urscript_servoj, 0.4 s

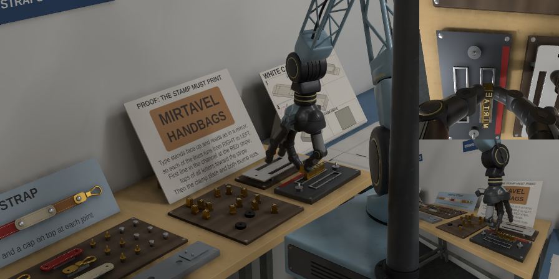R joints 43 30 16 119 -12 30 -23, 562 -274 62, 5 1 -100, 100 8 5, 6, tips 0 -17 175, 30 95 176, 0 13 177, -30 97 176. Torso joints 508. Base. Camera -606 1072 809, 71 -61 -35, -67 -74 -6
servoj([0.7485, 0.5202, 0.2815, 2.0783, -0.2132, 0.5264, -0.3993])
rq_move(244)
set_thumb([0.000, -0.017, 0.175])
set_index([0.030, 0.095, 0.176])
set_middle([0.000, 0.013, 0.177])
set_ring([-0.030, 0.097, 0.176])
set_torso([0.508])
set_base([0.000, 0.000, 0.0000])

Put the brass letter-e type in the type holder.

servoj([0.7438, 0.5398, 0.2758, 2.0853, -0.2292, 0.4998, -0.3632])
rq_move(255)
set_thumb([0.000, -0.006, 0.171])
set_middle([0.000, -0.002, 0.170])
set_ring([-0.030, 0.098, 0.176])
set_base([0.000, 0.000, -0.0001])
